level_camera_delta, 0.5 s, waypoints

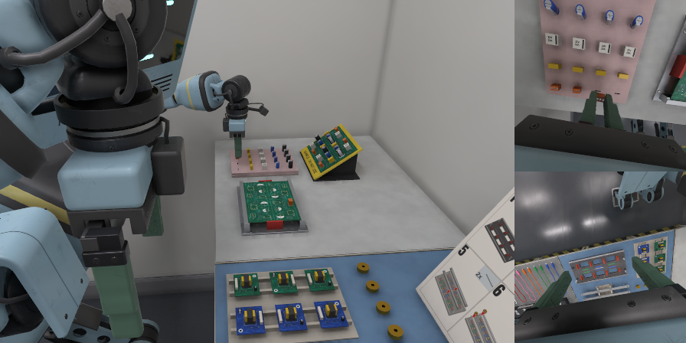R -99 223 250, 0 100 0, -10 0 100, 110. L -58 510 1104, 1 100 0, 2 0 -100, 14. Base. Camera 570, 0 47 88, 100 -1 0

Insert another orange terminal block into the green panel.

R500500500 L534492461500586500494 B500500500
